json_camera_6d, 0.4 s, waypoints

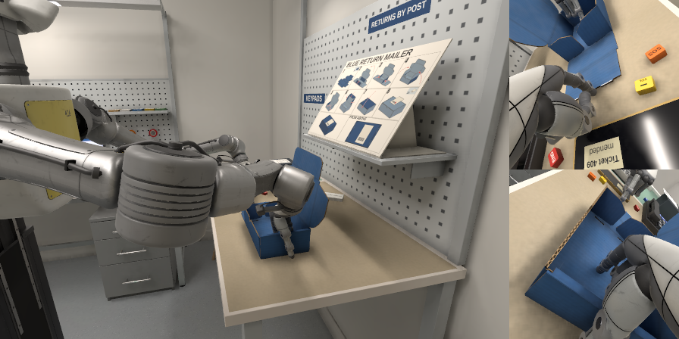R 78 209 741, 12 96 26, -21 -24 95, 67, tips 9 -6 133, 16 108 135, 7 47 80, -11 43 71. L -26 115 1113, 12 96 26, -47 -17 86, 0, tips 27 -84 103, 30 -114 132, 5 -43 69, -11 -41 63. Base. Camera 425, -2 -96 -28
{"right": {"position": [0.078, 0.209, 0.741], "rotation": [-0.970, 0.173, -0.171, -0.209, -0.235, 0.949], "gripper": 0.067, "thumb": [0.009, -0.006, 0.133], "index": [0.016, 0.108, 0.135], "middle": [0.007, 0.047, 0.080], "ring": [-0.011, 0.043, 0.071]}, "left": {"position": [-0.026, 0.115, 1.113], "rotation": [-0.874, 0.224, -0.430, -0.470, -0.175, 0.865], "gripper": 0.000, "thumb": [0.027, -0.084, 0.103], "index": [0.030, -0.114, 0.132], "middle": [0.005, -0.043, 0.069], "ring": [-0.011, -0.041, 0.063]}, "base": [0.000, 0.000, 0.000]}

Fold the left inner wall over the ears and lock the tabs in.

{"right": {"position": [0.078, 0.228, 0.742], "rotation": [-0.971, 0.163, -0.177, -0.204, -0.166, 0.965], "gripper": 0.052, "thumb": [0.009, -0.004, 0.134], "index": [0.019, 0.096, 0.138], "middle": [0.007, 0.047, 0.080], "ring": [-0.011, 0.043, 0.071]}, "left": {"position": [-0.025, 0.125, 1.114], "rotation": [-0.873, 0.180, -0.452, -0.463, -0.020, 0.886], "gripper": 0.000, "thumb": [0.027, -0.085, 0.102], "index": [0.032, -0.121, 0.130], "middle": [0.005, -0.043, 0.069], "ring": [-0.011, -0.040, 0.063]}, "base": [0.000, 0.000, 0.000]}
